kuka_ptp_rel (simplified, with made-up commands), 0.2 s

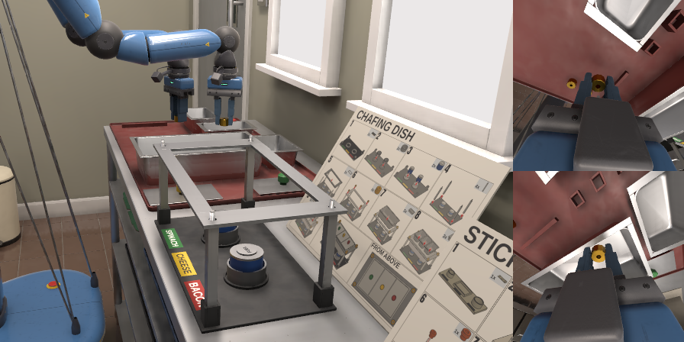R joints 2 26 71 0 -97 -71, 592 -234 129, 0 0 -100, 93 -36 0, 26. L joints -34 24 69 0 -94 56, 495 -69 104, 0 0 -100, 37 -93 0, 26. Torso joints 816. Base. Camera 163 -1677 490, 33 89 -32, 94 -33 4

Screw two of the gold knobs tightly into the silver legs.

R: PTP_REL {A1 4.80, A2 -0.46, A3 3.68, A4 -0.02, A5 -3.23, A6 -4.80}
R: GRIP(14.7)
L: PTP_REL {A1 -0.73, A2 2.60, A3 0.09, A4 0.02, A5 -2.65, A6 8.71}
L: GRIP(14.7)
